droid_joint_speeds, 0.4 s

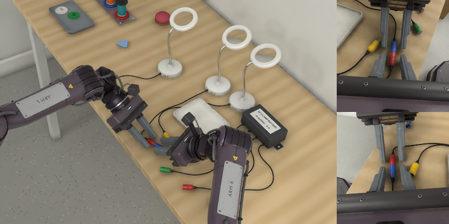R joints 73 44 -63 62 -70 31 -148, 641 -172 16, 18 81 -56, 98 -21 0, 29. L joints 92 -10 -118 21 -32 69 -120, 650 -132 15, -17 -75 -64, -98 22 0, 28. Torso joints 529. Camera -186 -461 1106, 64 21 -74, 36 -93 4

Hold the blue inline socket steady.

[0.00, 0.00, 0.00, 0.00, 0.00, 0.00, 0.00, 1.00, 0.01, 0.01, 0.01, 0.02, -0.02, -0.01, -0.01, 1.00, 0.000]
